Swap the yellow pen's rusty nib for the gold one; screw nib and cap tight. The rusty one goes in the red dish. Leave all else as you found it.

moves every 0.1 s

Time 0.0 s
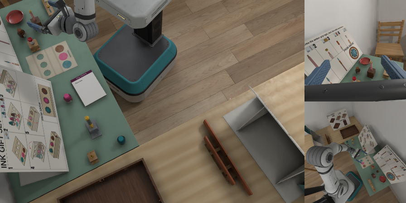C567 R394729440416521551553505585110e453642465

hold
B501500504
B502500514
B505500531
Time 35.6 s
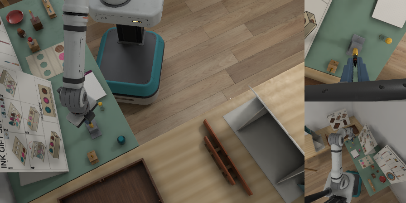C567 R439773347500600501550499587008e450664424

R500501500500446500500
R500501500500446500500
R500501500500446500500
R500501500500446500500
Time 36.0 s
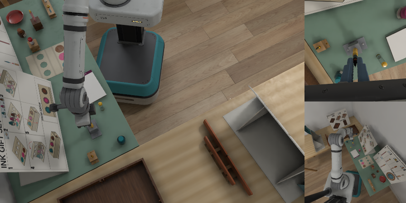C567 R439773347500600501476499597008e450664424

R500501500500446500500
R500501500500446500500
R500501500500446500500
R500501500500450500510
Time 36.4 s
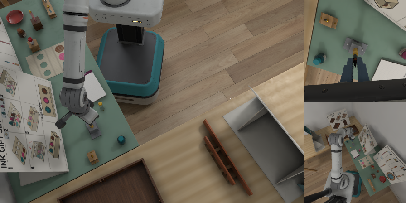C567 R439773347500600501420500560008e450664424

R500501500500469500507
R500501500500494500500
R500500500500523500500
R500499500499545500500
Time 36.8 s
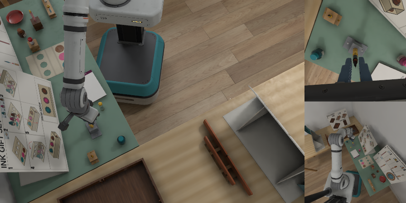C567 R439773347500600501417500556015e450664423

R500499500500556500500
R500499500500558500500
R500500500500558500500
R500500500500557500500
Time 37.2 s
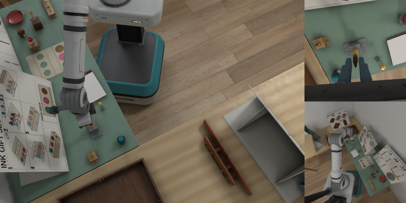C567 R439773347500600500485500599015e450664424

R500500501500557500500
R500500500500558500500
R500500500500558500500
R500500500500557500500
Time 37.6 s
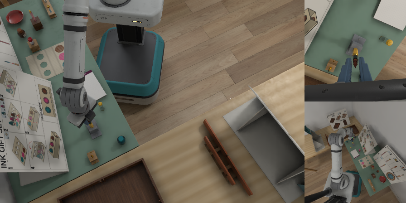C567 R439773347500600500554500584015e450664424

R500500501500557500500
R500500500500558500500
R500500500500558500500
R500500500500558500500
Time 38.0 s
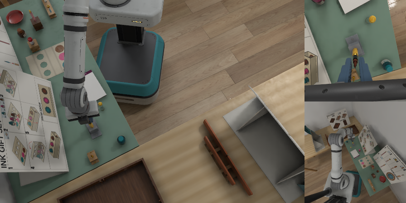C567 R438773347500600500600500508015e450664424

R500500501500557500500
R500499501500557500500
R500500500500558500500
R500500500500558500500
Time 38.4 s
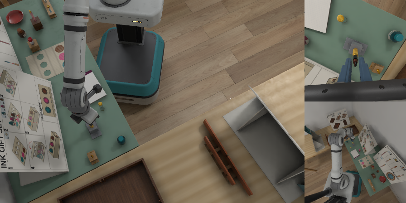C567 R438773347500600501573501432015e450664424

R500500500500557499500
R500499500500557500500
R500499500500558500500
R501500500500558500500
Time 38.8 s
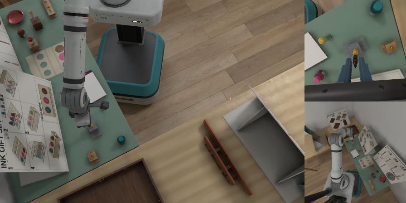C567 R439773347500600501510501401015e450664423

R500500500499558500500
R500500500499554500485
R500500500500537500500
R500500500500519500500
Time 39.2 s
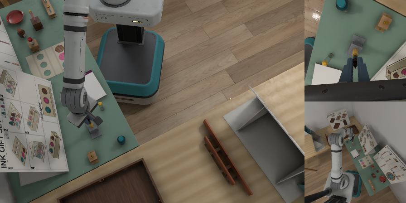C567 R439773347500600501440501420009e450664423

hold
R500500501500502500500
hold
hold
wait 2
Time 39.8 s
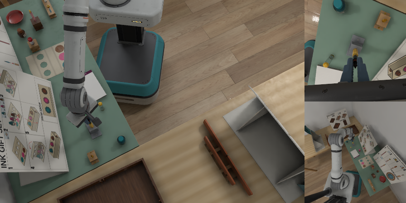C567 R439773347500600500438500422008e450664424

R500500500500478500500
R500500500500457500500
R500500500500447500500
R500500500500446500500
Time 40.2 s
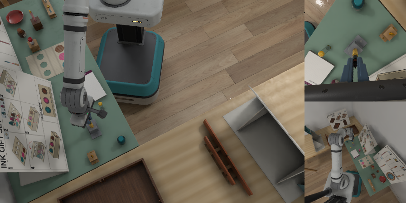C567 R439773347500600500481500402008e450664424

R500500500500446500500
R500500500500446500500
R500500500500446500500
R500500500500446500500
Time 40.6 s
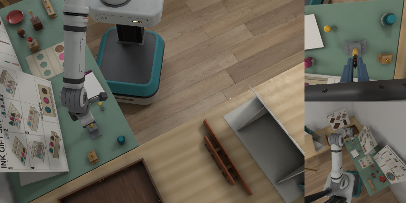C567 R439773347500600501555500416008e450664423

R500500500500446500500
R500500500500445500500
R500500500500445500500
R500500500500446500500
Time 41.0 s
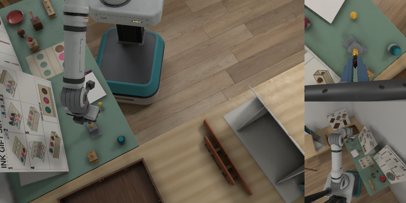C567 R438773347500600501598500479008e450664423

R500500500500446500500
R500500500500446500500
R500500500500446500500
R500500500500446500500
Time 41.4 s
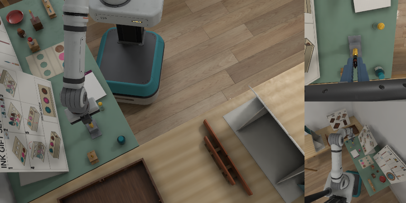C567 R438773347500600501585500553008e450664424

R501500500500446500500
R501500500500446500500
R501500500500446500500
R501500500500446500500
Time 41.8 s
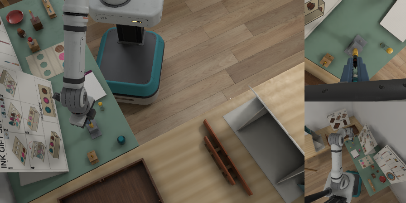C567 R438773347500600501524500597008e450664424

R501500500500446500500
R501500500500446500500
R501501500500446500500
R501501500500446500500
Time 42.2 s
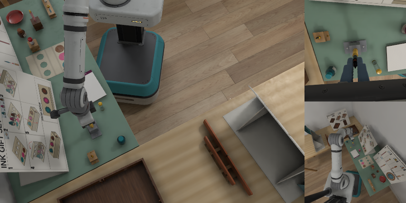C567 R438773347500600500449499586008e450664424

R500501501500446500500
R500500501500449500500
R500500501500467500500
R500499500500487500500
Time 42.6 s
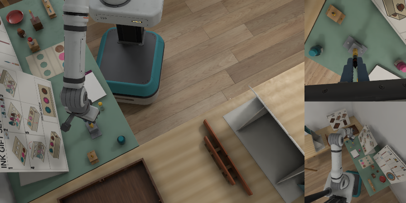C567 R438773347500600500407500537008e450664424

hold
hold
R500499500
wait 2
R500498501
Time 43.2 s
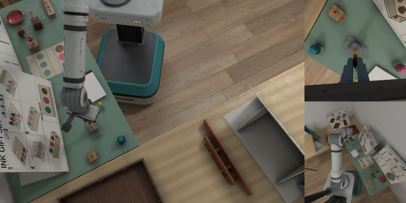C567 R439773347500600500406500535008e450664424

R500496501
R500495500
R500494500
R500494500
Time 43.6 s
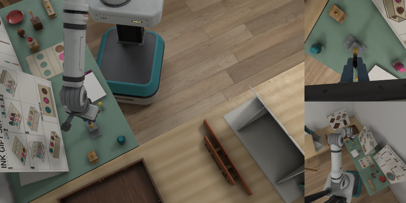C567 R438771347500600500406500535008e450663424

R500495500
R500497500
hold
hold
R499499501
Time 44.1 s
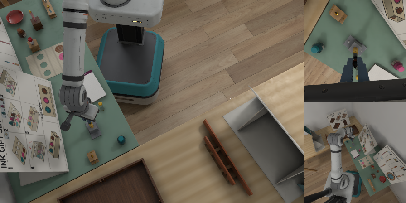C567 R438770347500600500406500535008e450662425

R496499506
R491498512498501501500
R482496523496502502500
R474494533494504503500
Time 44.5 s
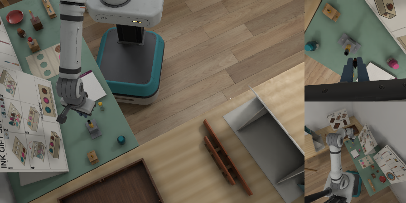C567 R433769353498600496407499537008e449658429

R468492541492505503500
R465492544492506503500
R464492546492507503500
R463493547493508503500
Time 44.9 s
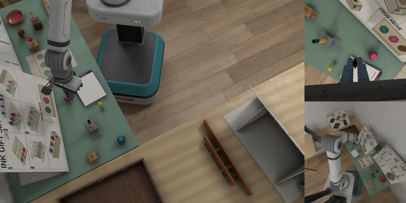C567 R421766369494599486410500544008e444647444

R463494547493510503500
R463494547494511502500
R463495548496513502500
R463496548497514501500
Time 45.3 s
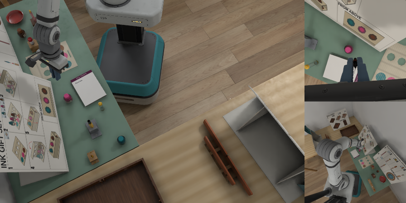C567 R404764392487597479420502560008e441639459

R463497548497515501500
R463498549498515500500
R463498550499516500500
R463499549500516500500
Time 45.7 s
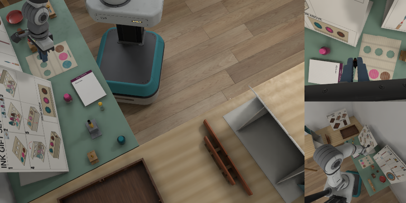C567 R389763412482596478435505575008e438636470

R463500549501516500500
R462500550501516500500
R462500550500517500500
R463501550500518500500
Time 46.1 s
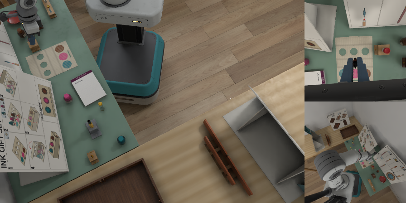C567 R374763433479596483454506589008e434634478

R463502550500519499500
R462502550500520498500
R462503550501519497500
R463505550502518496500
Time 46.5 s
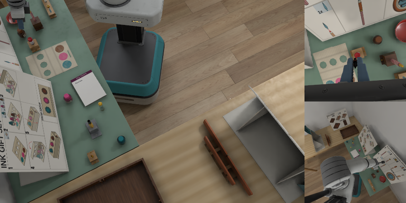C567 R360764453478597488479507598008e428635484

R464507549502516496500
R464508550503515495500
R465508550503513495500
R465511549504511495500
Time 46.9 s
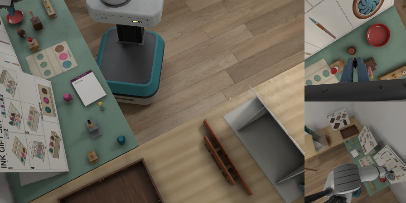C567 R346767474483598495500505600008e417639489

R467520545503509497500
R470530540503508499500
R476538532501507501500
R483540522500505502500
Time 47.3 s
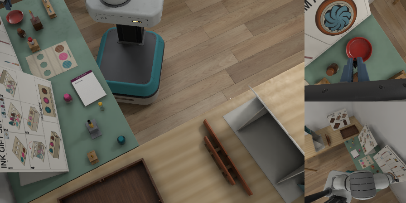C567 R335780490484599499511503599008e403647494

R489533512500503502500
R494522505500502501500
R497511502500501501500
hold
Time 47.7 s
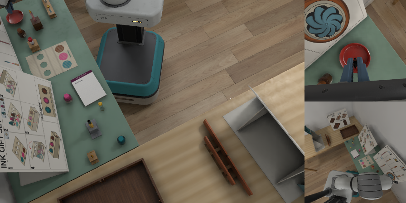C567 R333788492483598499513503599008e395653496

hold
hold
R501503498
R501508497500499500500
R502514497
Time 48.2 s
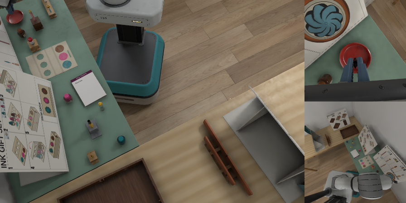C567 R333790492483598499513503599008e394654495

R501516498500498500500
R501514499
R500509499500500500516
hold
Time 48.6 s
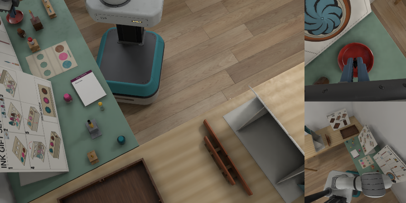C567 R333795491483598499511503599008e391657495

R500501500
R500500500
hold
hold
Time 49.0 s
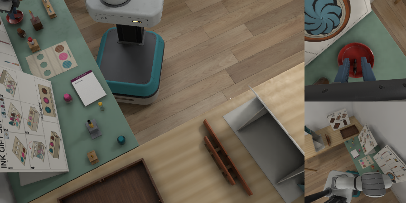C567 R333795491483598499512503599024e390657495

hold
hold
hold
R500493500
R501483499
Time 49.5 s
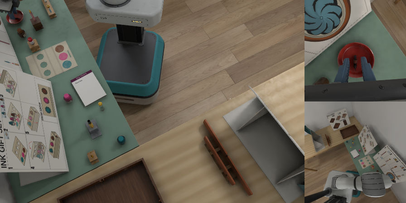C567 R333795491483599499512503599024e391657495

R504469495501498499500
R508459487501496498500
R516460473500494497500
R525468461499492498500
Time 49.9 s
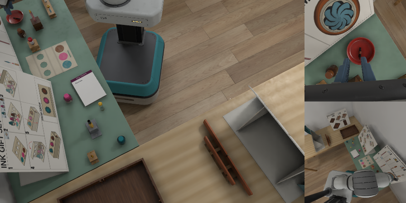C567 R337780485485599499507502600024e401648493

R530480452499490500500
R532488448498489501500
R532493446498488502500
R532494446498487502500
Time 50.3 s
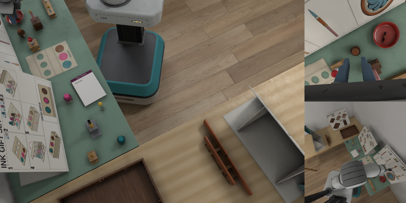C567 R348774467484599495494504600024e412642484

R533494446498486502500
R533495446498485502500
R533496445498484502500
R533497445498484502500
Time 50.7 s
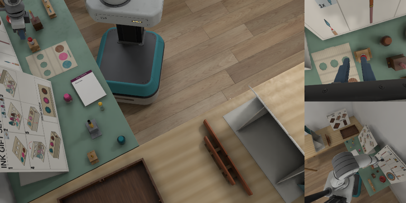C567 R361772445482598490473505596024e421639476

R533497445498484502500
R533497445497484502500
R533498445497485502500
R533500445497485501500
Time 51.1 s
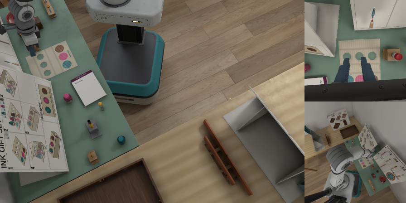C567 R376770420482597483450506586024e427639468

R533500444497486501500
R534500444497486501500
R534500444497486502500
R534501445497486502500
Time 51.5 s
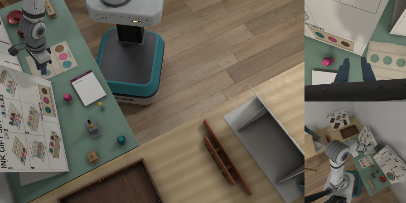C567 R389770397484596477434507574024e432642459

R533502445498485502500
R533501445499483502500
R534502445501483502500
R534503446502484502500
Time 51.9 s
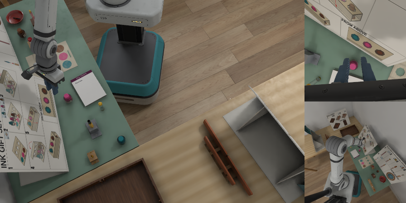C567 R403771374486595473418504558024e437646447

R534505447504485502500
R533505448505487501500
R533506448506489500500
R533506449508491499500
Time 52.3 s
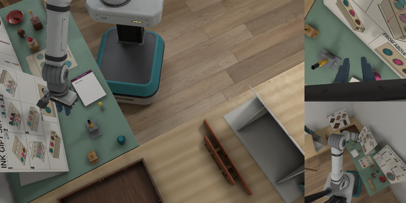C567 R416773353489597478409499541024e442655433

R534507450509493499500
R533507450510495498500
R533508451510496498500
R532510452510497497500
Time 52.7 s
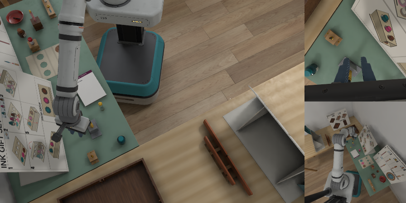C567 R428775334493599490406496534024e447673417

R529516457507498496500
R524522464505500495500
R514522478502500496500
R507518490500500497500
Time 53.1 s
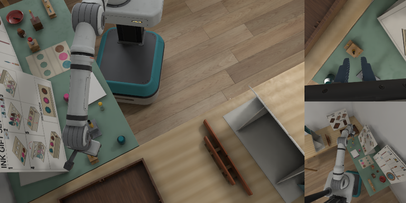C567 R440784317499600501405499532024e450697405

R502509497
hold
hold
hold
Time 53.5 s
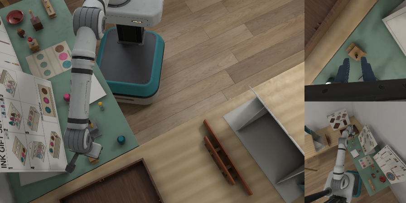C567 R440786316500600500405500532024e450699404

hold
hold
R499504501500501500500
R498509501
R498517501
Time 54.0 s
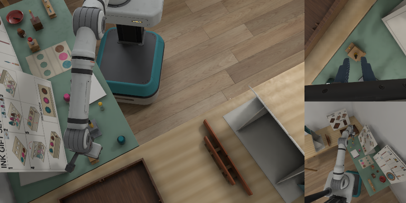C567 R440788317500600500405500532024e450700404

R499520500
R500518500
R500513500
R500507500
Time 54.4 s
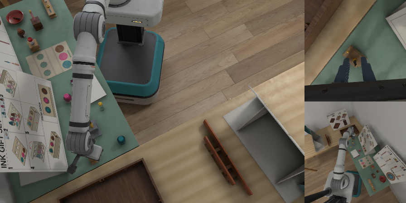C567 R440795317500600501405500532024e450704403

hold
hold
R500500500500500500476
hold
hold
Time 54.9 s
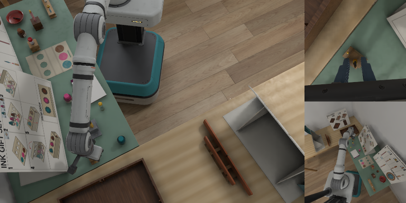C567 R440796316500600500405500532023e450705403

hold
hold
hold
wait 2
R500494501
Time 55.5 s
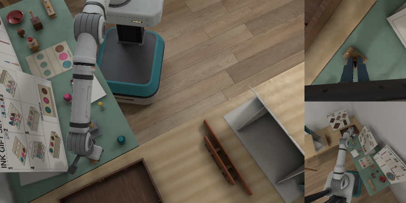C567 R440796316500600500405500532008e450705403

R500486502
R500473505
R499462510
R499454517
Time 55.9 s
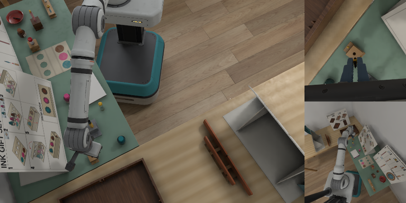C567 R440786318500600500405500532008e450696405

R498452524
R498459535501501500500
R497470544
R497484547501502500500
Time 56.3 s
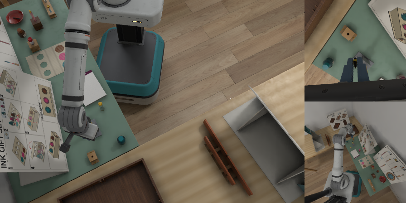C567 R439770332500600500406500533008e450674416

R497494544
R498500533
R499500520
R500500509
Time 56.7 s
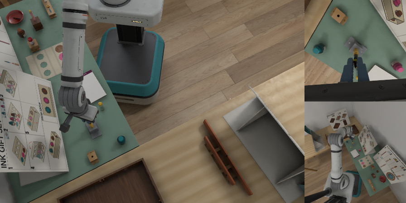C567 R438769346500600500406500535008e450663425

R500500503
hold
hold
R500501500
R500503500
